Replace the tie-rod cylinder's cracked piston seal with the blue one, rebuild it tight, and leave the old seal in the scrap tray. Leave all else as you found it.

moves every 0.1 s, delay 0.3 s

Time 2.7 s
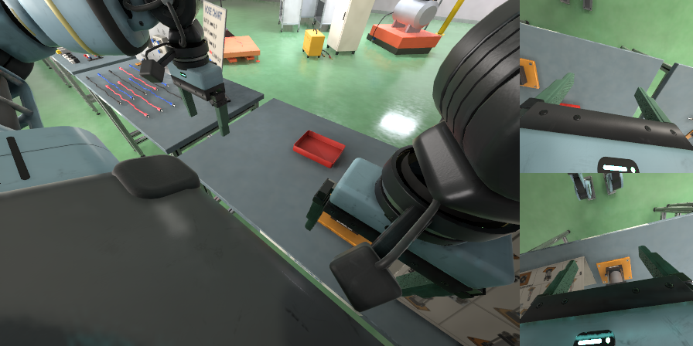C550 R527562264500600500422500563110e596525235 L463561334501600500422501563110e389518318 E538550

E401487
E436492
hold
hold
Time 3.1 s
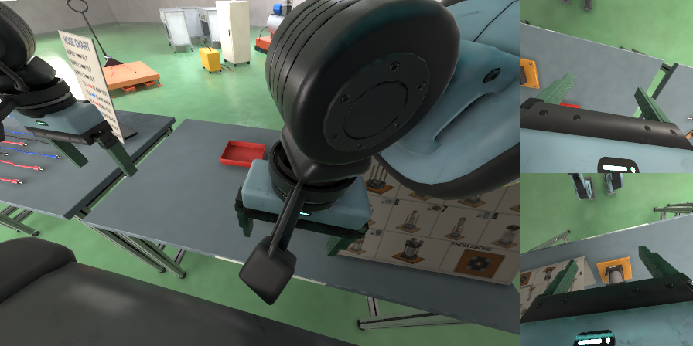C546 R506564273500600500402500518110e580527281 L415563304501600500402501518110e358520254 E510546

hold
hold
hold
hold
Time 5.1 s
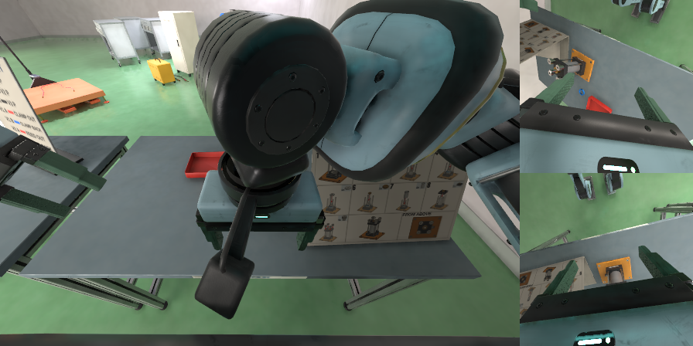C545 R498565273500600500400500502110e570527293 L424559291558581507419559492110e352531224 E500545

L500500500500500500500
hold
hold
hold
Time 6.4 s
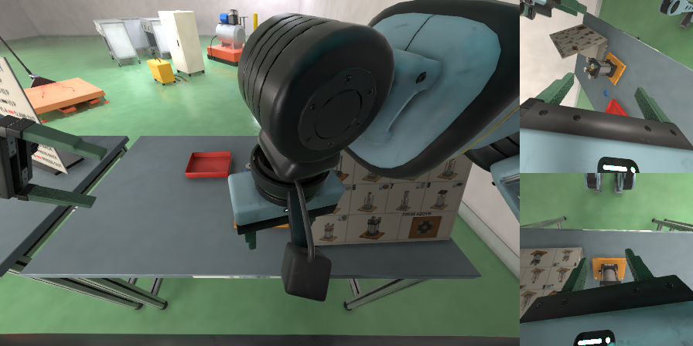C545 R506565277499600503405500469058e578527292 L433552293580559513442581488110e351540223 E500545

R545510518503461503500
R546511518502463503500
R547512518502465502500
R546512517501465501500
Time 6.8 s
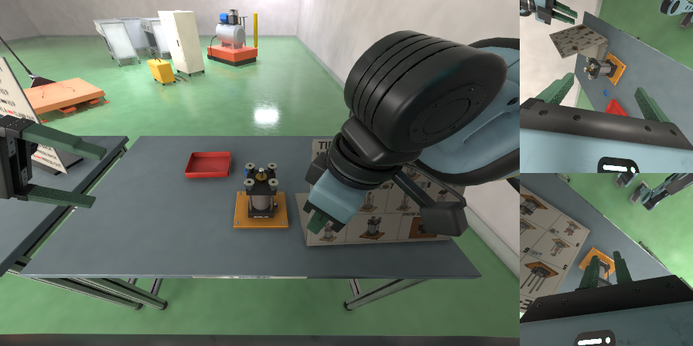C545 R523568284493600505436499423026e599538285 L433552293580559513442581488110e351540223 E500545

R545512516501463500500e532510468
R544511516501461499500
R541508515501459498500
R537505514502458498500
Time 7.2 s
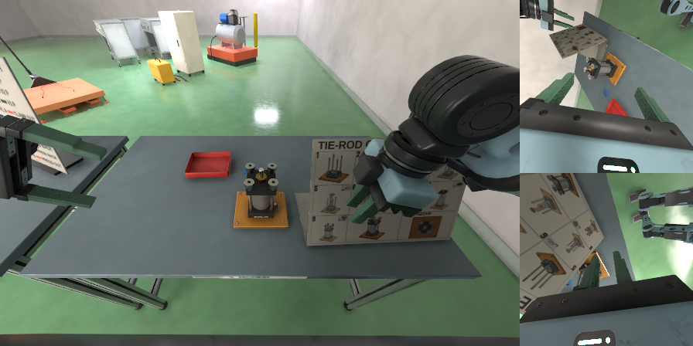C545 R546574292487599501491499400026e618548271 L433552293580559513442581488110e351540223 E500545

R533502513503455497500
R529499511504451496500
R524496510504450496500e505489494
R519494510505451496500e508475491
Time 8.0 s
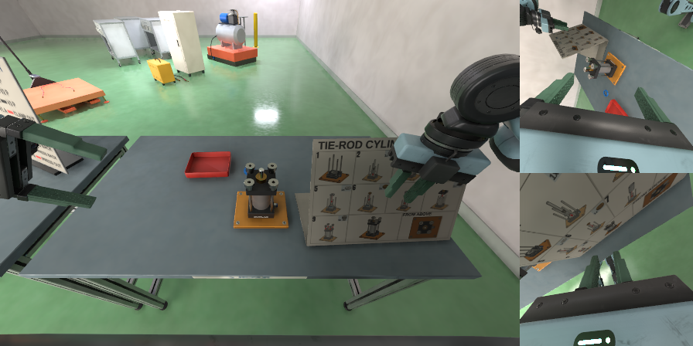C545 R574575302499600497595500468026e630546258 L433552293580559513442581488110e351540223 E500545

R500501500
hold
hold
hold
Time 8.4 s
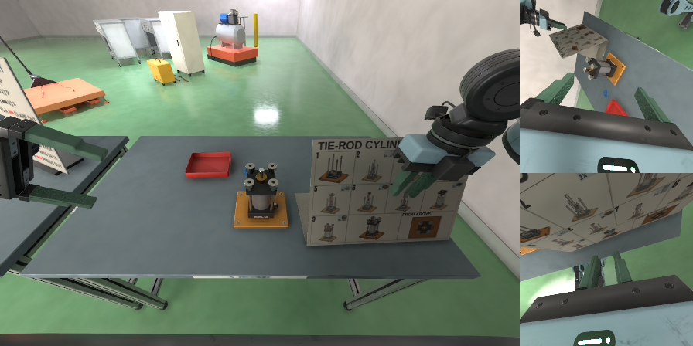C545 R575574303500600500599500490026e631543256 L433552293580559513442581488110e351540223 E500545

L501498501499499498500
L503496502498498496500
L504493502496497493500
L506490503495495489500
L507487505493494486500
Re500500500 L508483507491493483500e500513502
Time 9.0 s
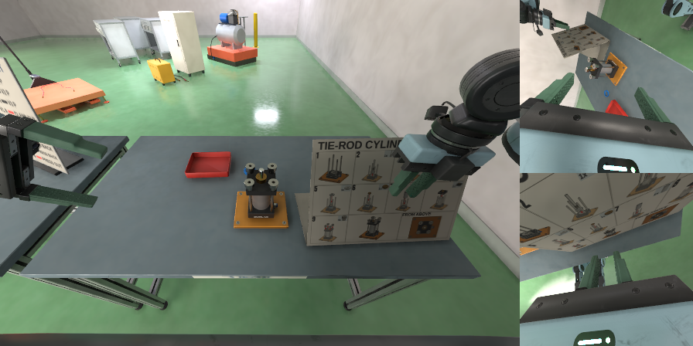C545 R575574303500600500599500489026e631543256 L434551294581557513445582486110e351540223 E500545

L509479509489492480500e501518505
L509476510487493477500e501520506
L507473512484493475500e501519505
L506470515481493472500
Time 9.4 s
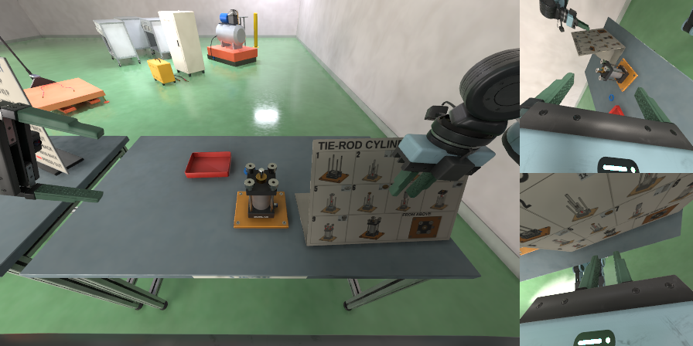C545 R575574303500600500599500489026e631543256 L436545296590542515463589472110e351544223 E500545

L504468517479494470500
L502467520476495468500e506525514
L501467524473497467500e507522517
L500469527470500466500e508521520
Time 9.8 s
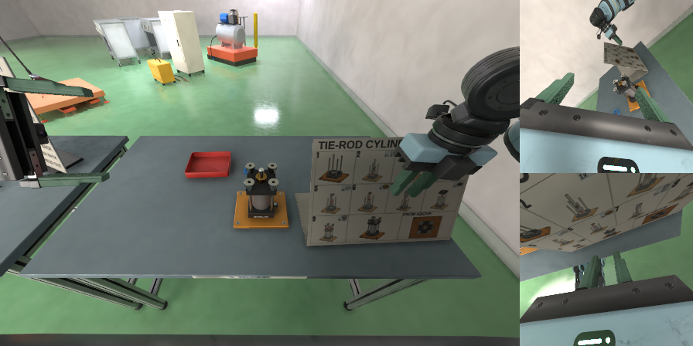C545 R575574303500600500599500489026e631543256 L439535300597515518495588452110e351552226 E500545

L500472530467503465500e511521525
L501476534464506465500e513520528
L505481537462509466500e515517530
L511488540460512467500e517514533
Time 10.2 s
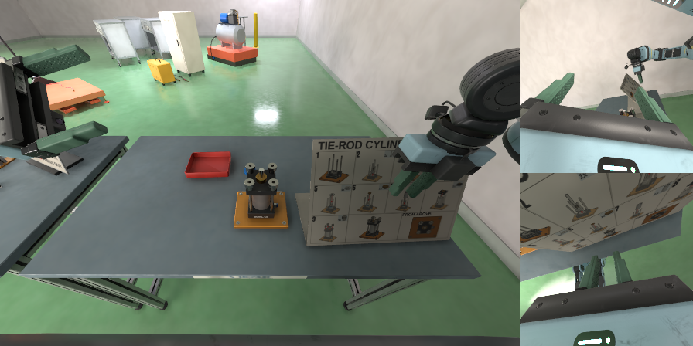C545 R575574303500600500599500489026e631543256 L440519311593473526536548420110e354562234 E500545

L520494541457515469500e519510536
L530500541455517472500e521506538
L541506538454519475500e523501539
L552512532453521478500
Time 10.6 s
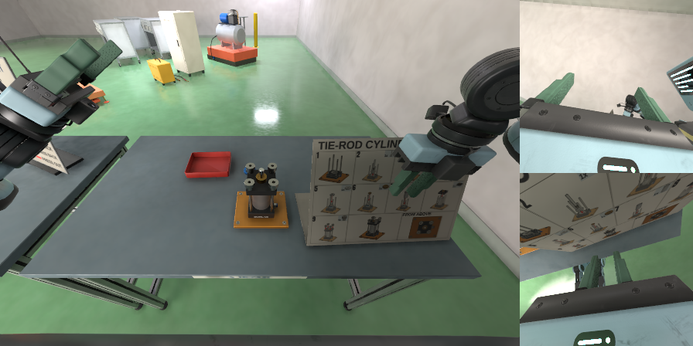C545 R575574303500600500599500489026e631543256 L443511326577449537530478407110e361569247 E500545

L558519528455517486500
L552527529468505502500e524488533
L542534530483495518500e523488528
L537540526491493527500e522486525
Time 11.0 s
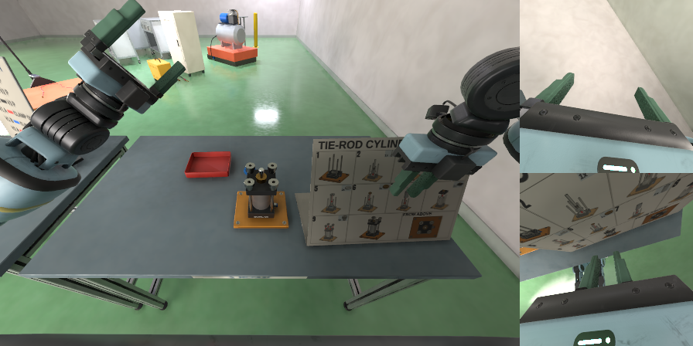C545 R575574302500600500599500489026e631543256 L461513342572453551487419443110e371570263 E500545

L535543518493496531500e521484523
L535545509493500534500e521482522
L533545500494504535500e522480521
L529543493495508535500e522479519
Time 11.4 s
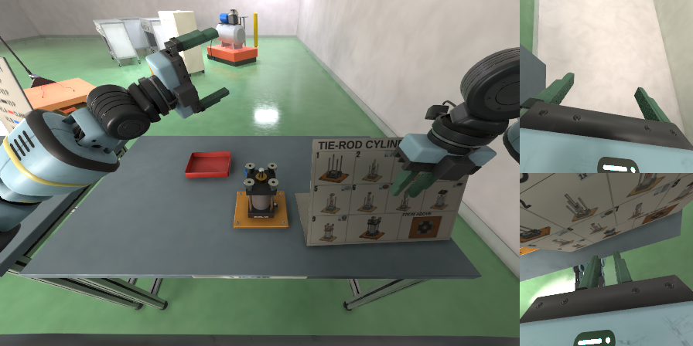C545 R575574303500600500599500489026e631543256 L481527354577485563503404474110e382564277 E500545

L524542487496511535500e522478517
L519539482496514535500e522477515
L513535478496516534500
L508531475496517532500
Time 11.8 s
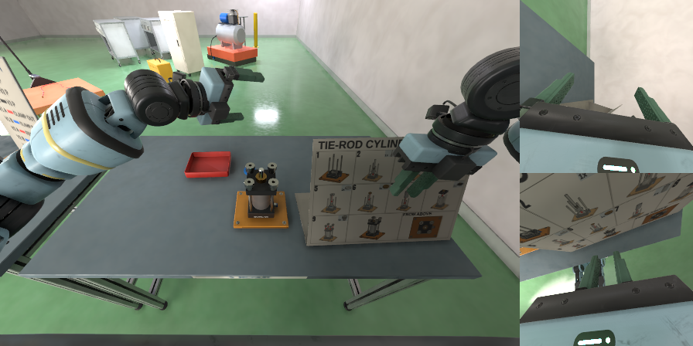C545 R575574302500600500599500489026e631543256 L495546355576530558549416479110e391556285 E500545

L503527474496518531500
L498522474496519529500
L494517475495519526500e518478506
L492513476494518524500e518477505
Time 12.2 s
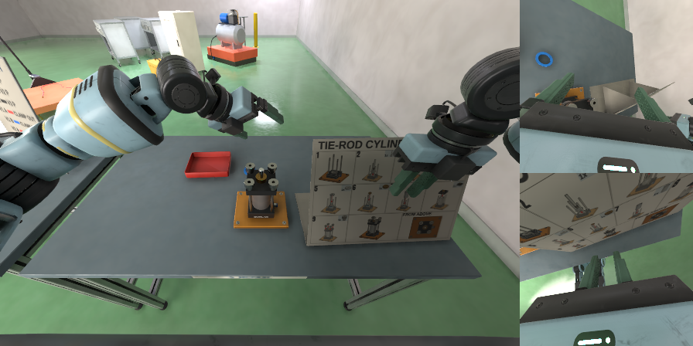C545 R575574303500600500599500489026e631543256 L501562345562568540579448466110e401547291 E500545

L491509477495517522500e517480504
L490506478495517520500e516483503
L489503481494515518500e515483502
L489501484494513515500e512486501
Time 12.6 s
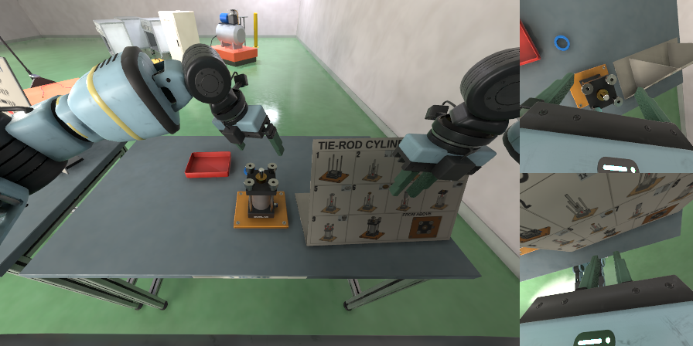C545 R575574303500600500599500489026e631543256 L499570335538590521581478446110e409538294 E500545

L489500486495512513500e510490501
L491498488496510511500e508490500
L493498490496508509500e508491500
L495498493497506507500
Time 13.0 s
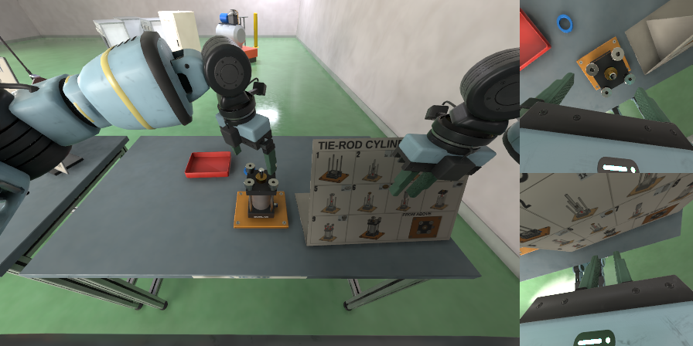C545 R575574303500600500599500489026e631543256 L495572327518598509572493431110e415531295 E500545

L496499495498504505500
hold
L499499499499501501500
hold
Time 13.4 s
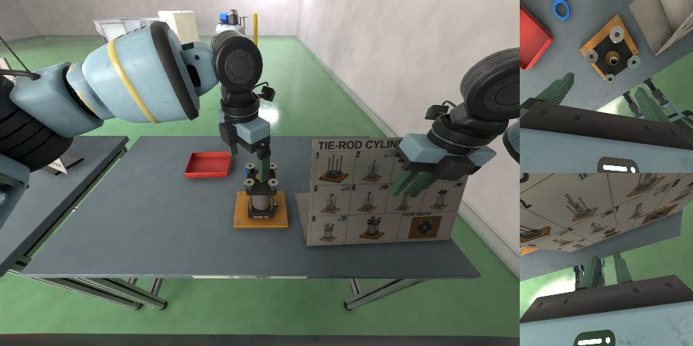C545 R575574303500600500599500489026e631543256 L491571322502600501561500421110e418528295 E500545

hold
L500500500500500500460
R502500498500499500500 L500501500500500500460
R503500496500498500500 L501503500500501500460
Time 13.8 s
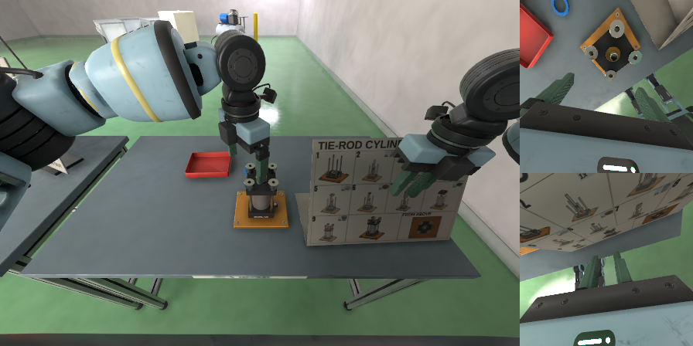C545 R575574303500600500599500489026e631543256 L490571321500600500559500419110e419527295 E500545

R503500495 L501504499500501499460
R503500496500499500500 L502505498500502499465
R502500497500499500500 L501506498500503500500
L501507498500503500500
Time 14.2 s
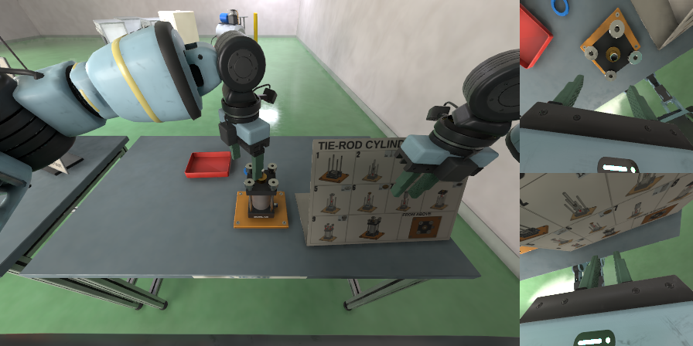C545 R576574302500600500600500490026e632543255 L490571321500600500559500419078e419527295 E500545

L502507498500503500500
L502508498500503500500
L502510498
L501513498500502500500
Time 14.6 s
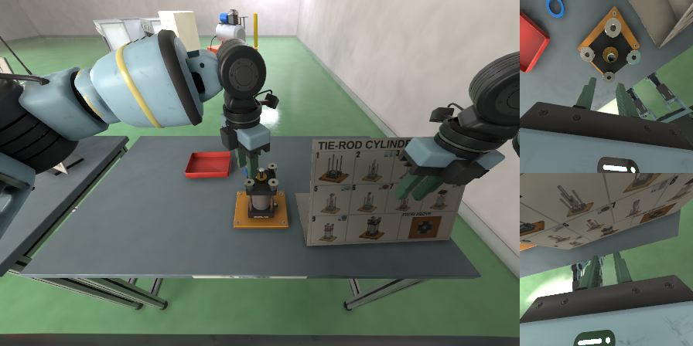C545 R577574301500600500600500492026e632543253 L491573321500600500556500417036e418529295 E500545

L500517499
L500519499e499507501
L500515500e498503500
L500509500e498504500
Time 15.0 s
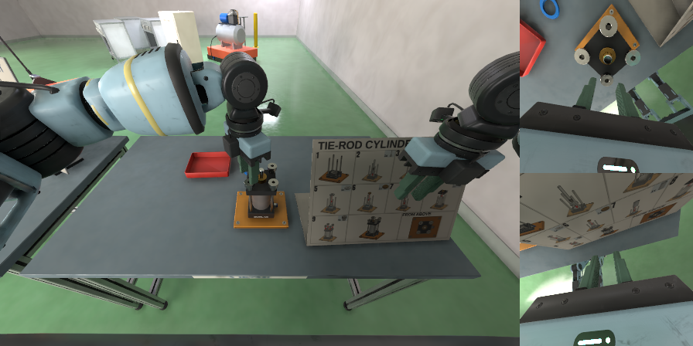C545 R577574301500600500600500492026e632543253 L492578320500600500552500415036e418532296 E500545

L500504500e499502500
hold
hold
L500500500500500500479
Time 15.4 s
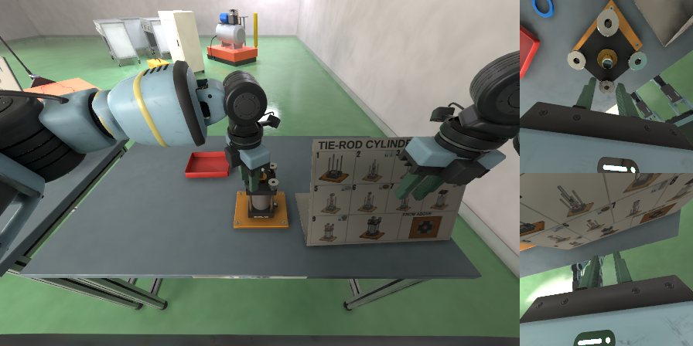C545 R577574300500600500600500492026e632543253 L492584319500600500552500415036e418534296 E500545

hold
hold
hold
hold
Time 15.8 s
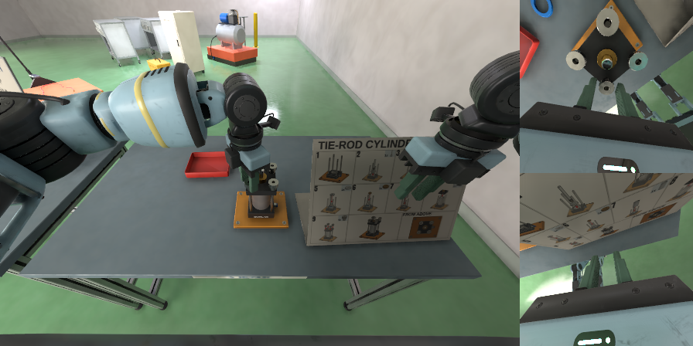C545 R577574300500600500600500492026e632543253 L492585319500600500552500415035e418534296 E500545

hold
L500500500501476500500
L500500500500452500500
L500500500500443500500e500493499
L500500500500442500500
L500500500500442500500
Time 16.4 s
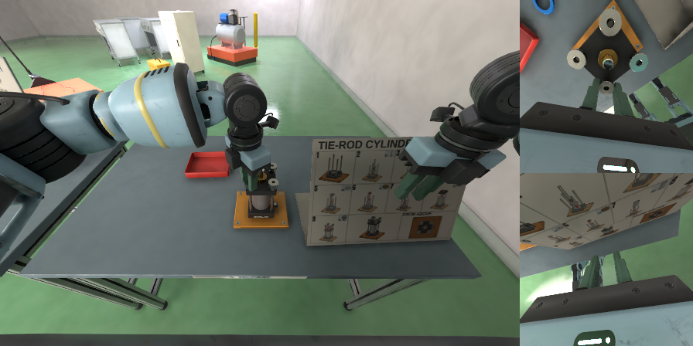C545 R577574300500600500600500492026e632543253 L492585319500600500563500422024e418534296 E500545

L500500500500442500500e500494499
L500500500500442500500
L500500500500442500500
L500500500500443500500e500495499
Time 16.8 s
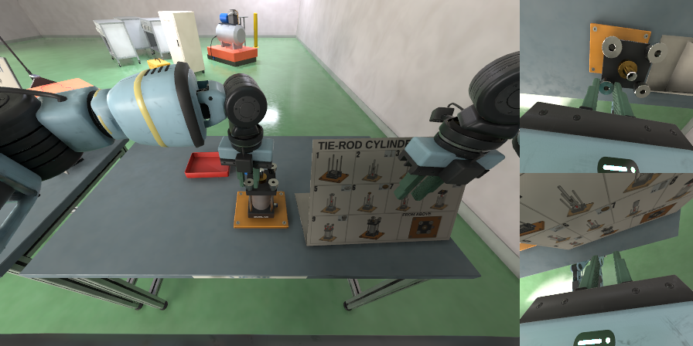C545 R577574301500600500600500492026e632543253 L492585319500600500600500497024e418532296 E500545

L500499500500443500500
L500499500500442500500e502492499
L500499500500442500500
L500499500500442500500e500491498
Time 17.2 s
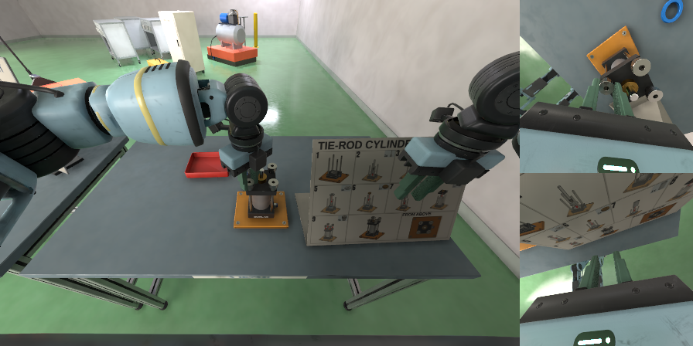C545 R577574301500600500600500492026e632543253 L492585319500600501567500574024e418530295 E500545

L500499500500442500500
L500499500500442499500e501492499
L500499500500442499500
L500499500500443500500e500490497
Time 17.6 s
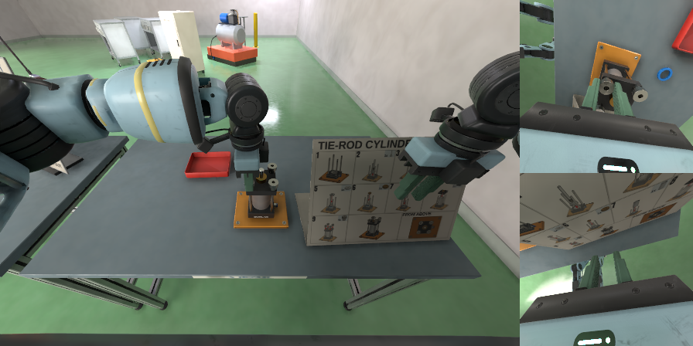C545 R577574300500600500600500492026e632543253 L492585319499600500487500599024e419527295 E500545

L500499500500443500500
L500499500500442499500e501489497
L500499500500442499500
L500499500500442500500
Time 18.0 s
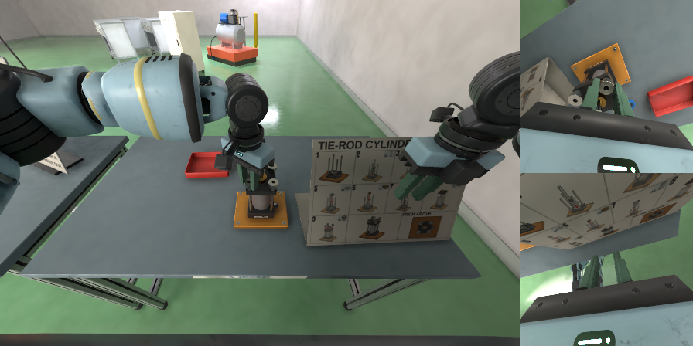C545 R577574301500600500600500492026e632543253 L492585319499600500416500555024e419523294 E500545

L500499500500442499500e501490497
L500499500500442499500
L500499500500442500500e502488496
L500499500500442500500
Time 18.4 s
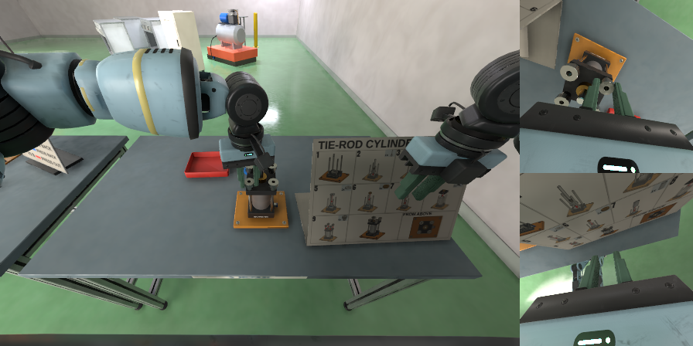C545 R577574300500600500600500492026e632543253 L492584319500600500404500472024e420519293 E500545

L500499501500447500500e504488496
L500499501500467500500
L500499501500487500500
hold
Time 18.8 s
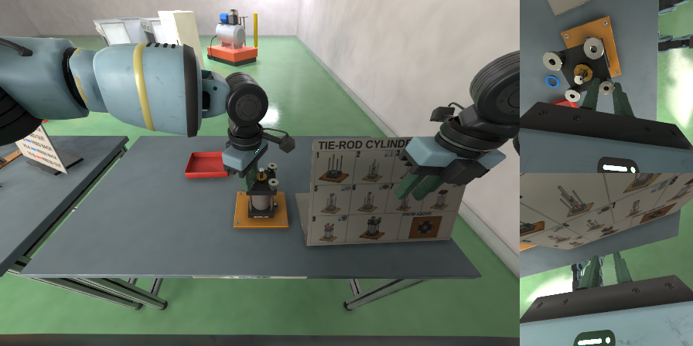C545 R577574300500600500600500492026e632543253 L492585319500600500460500408024e421515291 E500545

hold
L500499500500501500510
hold
hold
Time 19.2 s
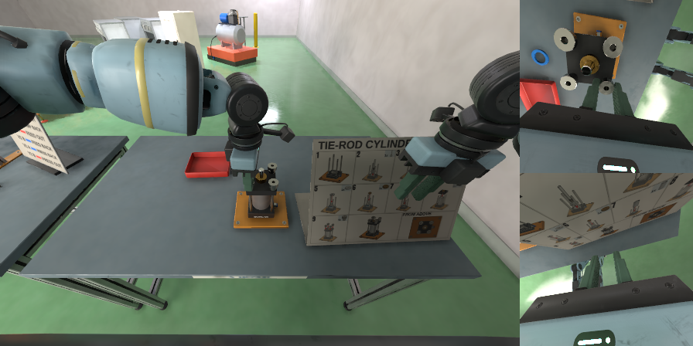C545 R577574300500600500600500492026e632543253 L492585319500600500489500401024e422512291 E500545

L500500500500500500500
L500500500500504500500
L500500500500525500500
L500501500500547500500e497509503
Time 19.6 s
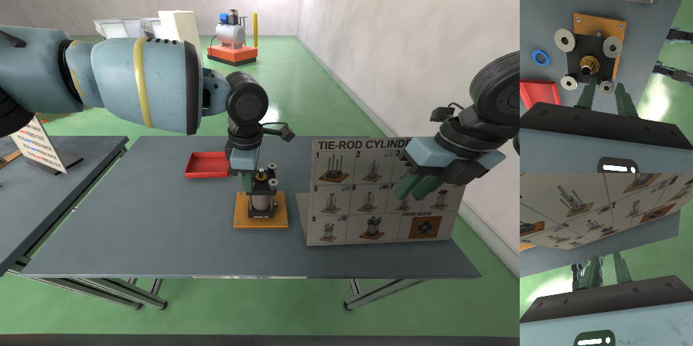C545 R577574300500600500600500492026e632543253 L492584319500600500488500401034e422512291 E500545

L500501500500558500500
L500500500500560500500
L500500500500560500500e496511503
L500500500500560500500
